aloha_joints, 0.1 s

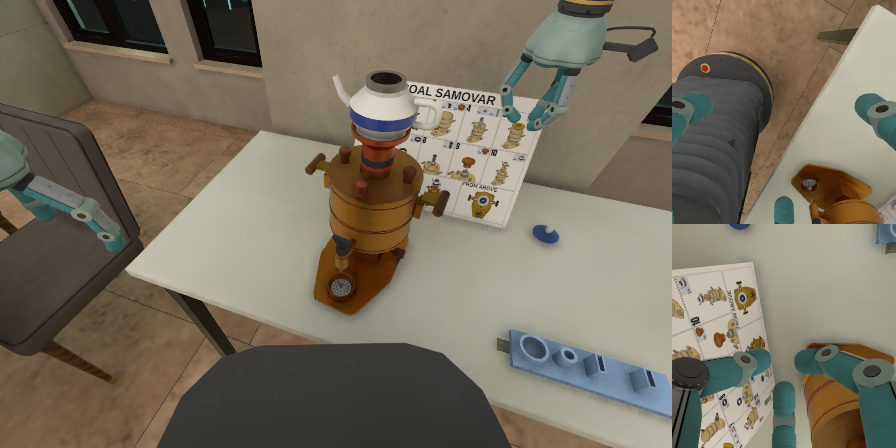R joints 117 40 -104 67 -118 127 39, 568 -332 318, 0 -1 -100, -54 84 -1, 21, tips 0 -20 145, 16 9 144, -16 9 144. L joints 125 67 -91 129 -108 133 52, 314 312 309, 0 0 -100, 81 58 0, 118, tips 0 67 147, 58 -34 147, -58 -33 147. Torso joints 256. Base. Camera 104 -1 570, 67 -1 -74, -2 -100 0
[2.189, 1.176, -1.589, 2.248, -1.882, 2.321, 0.913, 0.83, 0.000, 0.067, 0.147, 0.058, -0.034, 0.147, -0.058, -0.033, 0.147, 2.047, 0.691, -1.815, 1.174, -2.058, 2.219, 0.681, 0.15, 0.000, -0.020, 0.145, 0.016, 0.009, 0.144, -0.016, 0.009, 0.144, 0.256, 0.000, 0.000, 0.000]

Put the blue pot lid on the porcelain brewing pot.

[2.189, 1.176, -1.589, 2.248, -1.882, 2.321, 0.913, 0.84, 0.000, 0.067, 0.147, 0.058, -0.033, 0.147, -0.058, -0.033, 0.147, 1.981, 0.783, -1.823, 1.185, -2.066, 2.135, 0.622, 0.22, 0.000, -0.024, 0.147, 0.020, 0.012, 0.147, -0.021, 0.012, 0.147, 0.256, 0.000, 0.000, 0.000]
